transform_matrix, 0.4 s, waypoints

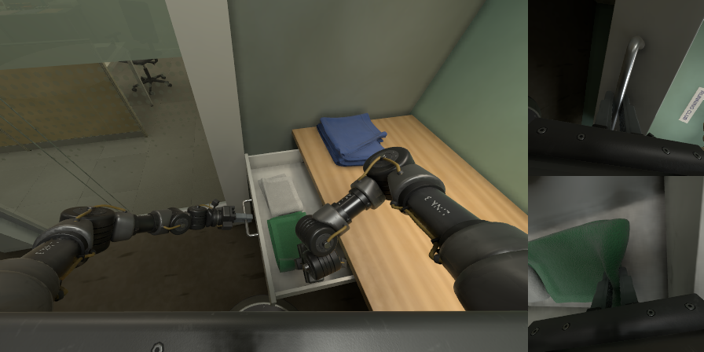R 309 -138 776, 23 4 -97, -96 -18 -24, 12. L 487 62 759, 17 -91 -37, 7 -37 93, 12. Base. Head 0 52. Camera 125 0 1496, 62 0 -78, 0 -100 0
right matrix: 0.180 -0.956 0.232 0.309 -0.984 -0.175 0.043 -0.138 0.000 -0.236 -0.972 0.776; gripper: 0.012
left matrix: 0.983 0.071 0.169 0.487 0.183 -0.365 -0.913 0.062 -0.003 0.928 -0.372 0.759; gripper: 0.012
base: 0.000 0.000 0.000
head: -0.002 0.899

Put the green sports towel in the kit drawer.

right matrix: 0.182 -0.963 0.199 0.303 -0.983 -0.179 0.036 -0.139 0.001 -0.202 -0.979 0.794; gripper: 0.047
left matrix: 0.983 0.069 0.170 0.488 0.183 -0.366 -0.913 0.062 0.000 0.928 -0.372 0.759; gripper: 0.000
